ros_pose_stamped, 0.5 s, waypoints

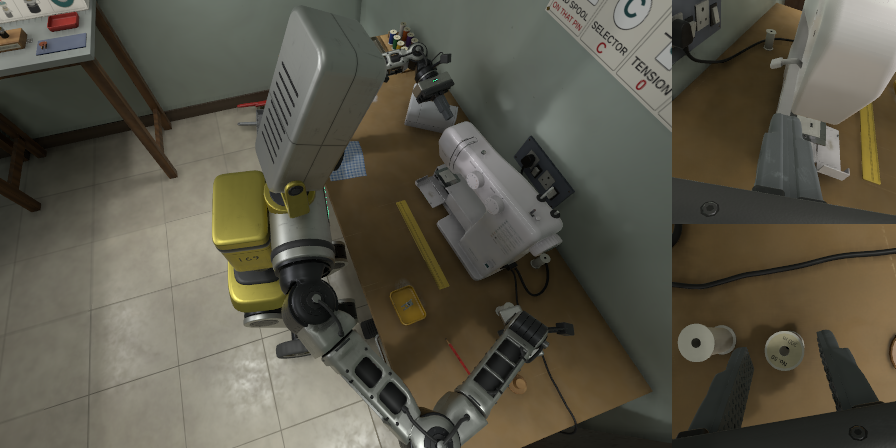R 557 -309 63, 41 4 -91, 11 -99 0, 49. L 528 317 204, 32 -88 -34, -94 -34 0, 0. Base. Camera 73 -360 923, 8 45 -89, 99 -15 1
right_pose: {position: {x: 0.5570, y: -0.3090, z: 0.0633}, orientation: {x: -0.977, y: -0.051, z: -0.208, w: 0.011}}
right_gripper: {position: 0.0489}
left_pose: {position: {x: 0.5284, y: 0.3169, z: 0.2043}, orientation: {x: 0.671, y: -0.467, z: 0.471, w: 0.331}}
left_gripper: {position: 0.0000}
base: {forward: 0.0000, left: 0.0000, turn_left: 0.000}

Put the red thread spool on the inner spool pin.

right_pose: {position: {x: 0.5638, y: -0.3087, z: 0.0357}, orientation: {x: -0.976, y: -0.052, z: -0.209, w: 0.011}}
left_pose: {position: {x: 0.5283, y: 0.3169, z: 0.2044}, orientation: {x: 0.671, y: -0.467, z: 0.471, w: 0.331}}
